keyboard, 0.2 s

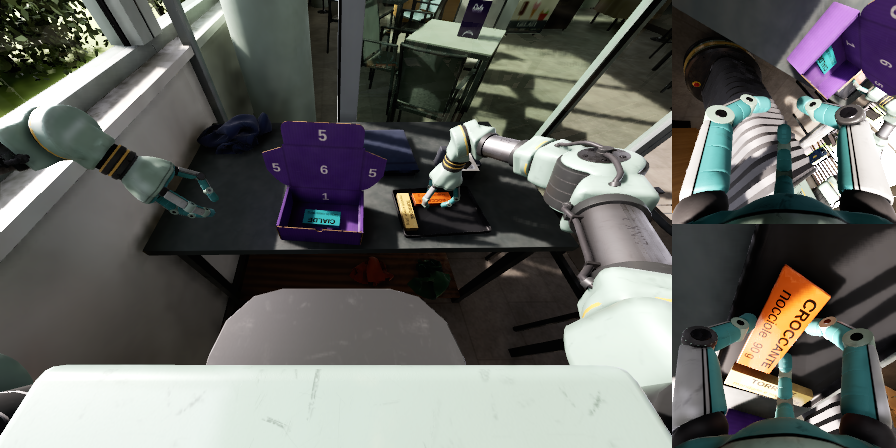R 337 582 513, 0 100 0, 6 0 -100, 57, tips 0 -42 147, 28 19 146, -28 19 146. L -300 402 333, 57 82 4, 28 -24 93, 35, tips 0 25 147, 22 -13 146, -22 -13 147. Base. Camera 1401, 0 82 58, 100 0 0

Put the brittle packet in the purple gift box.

R> r5 s1 x15 index 0 -1 -1 middle 0 -1 0
